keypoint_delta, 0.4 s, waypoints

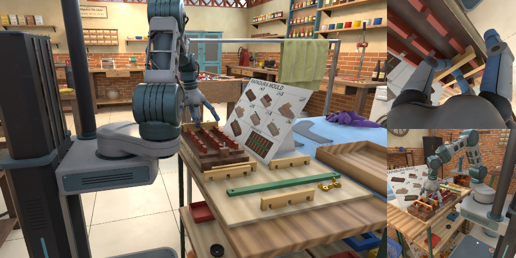R 13 304 1001, 15 99 6, -29 -1 96, 5, tips 0 -11 157, 97 0 156, 0 13 157, -98 0 156. Base. Camera 1187, 0 31 95, 100 1 0

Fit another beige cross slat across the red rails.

R502503501499501504501501495t500513493i500500500m500476485r501500501 B500500500
